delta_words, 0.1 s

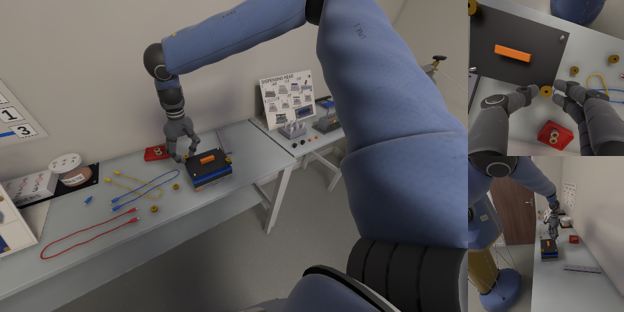R -201 469 535, 0 100 -1, -74 0 -67, 25, tips 0 -25 177, 15 23 178, -15 23 178. Base. Camera 591, 0 66 75, 100 0 0

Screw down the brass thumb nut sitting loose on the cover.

R away 1 ccw 22 open 1t500500500i500499500m500501500 B500500500
